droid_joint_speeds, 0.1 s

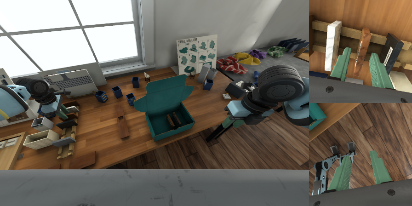R joints 85 68 -58 131 87 -102 60, 365 -307 987, -1 -1 -100, 0 -100 1, 34. L joints 91 67 -81 79 84 -79 -57, 497 514 861, -1 0 -100, -93 -36 1, 34. Torso joints 450. Base. Head 0 50. Camera 166 0 1360, 64 0 -77, 0 -100 0

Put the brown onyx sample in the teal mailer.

[0.00, -0.01, 0.00, -0.01, 0.00, 0.00, 0.00, 0.69, -0.02, -0.03, -0.01, -0.06, 0.00, 0.03, -0.03, 0.69, 0.000, 0.000, 0.000, 0.00, 0.00, 0.00]
